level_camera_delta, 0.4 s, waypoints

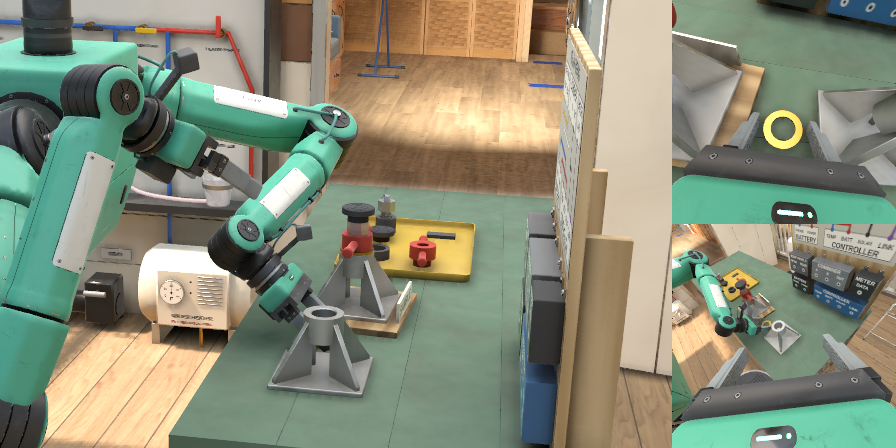R -134 340 1357, 57 57 58, 70 2 -71, 110. L 10 671 1677, 74 67 -13, -18 1 -98, 70. Camera 1559, 1 28 96, 100 -3 0

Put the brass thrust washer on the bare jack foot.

R500500500500500500500 L500500501500500500475
